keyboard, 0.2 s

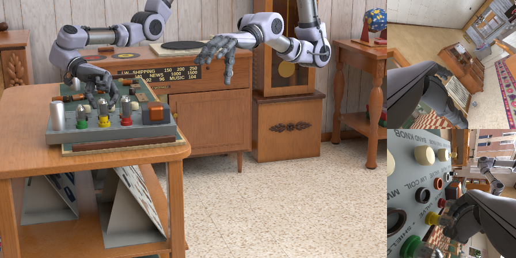R -285 461 1682, 17 62 -76, 97 2 23, 27, tips 15 26 124, 22 67 125, 5 68 125, -12 42 56, -28 40 51. L 46 323 1491, -41 80 -43, 62 59 51, 96, tips 15 12 123, 26 -105 124, 5 -106 125, -16 -106 122, -40 -102 103. Base. Camera 573, -1 31 95, 100 2 0

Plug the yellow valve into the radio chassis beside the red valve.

R> x15
